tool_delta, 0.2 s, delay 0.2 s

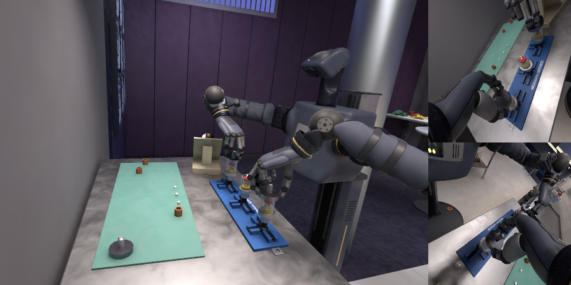R 87 279 856, 0 100 0, 64 0 -77, 33, tips 14 21 124, 25 73 126, 6 64 123, -11 43 56, -22 42 51. L 169 291 602, 0 100 0, 94 0 -35, 43, tips 15 -17 124, 24 -74 125, 6 -76 125, -10 -43 56, -22 -42 51. Base. Camera 1281, 2 27 96, 100 -8 0

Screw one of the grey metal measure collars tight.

R500498500490497500485t504515497i498485497m500499499r500500500l500500500 L500500500500500500485t499485497i499504499m500511497r500501500l500500500 B500500500
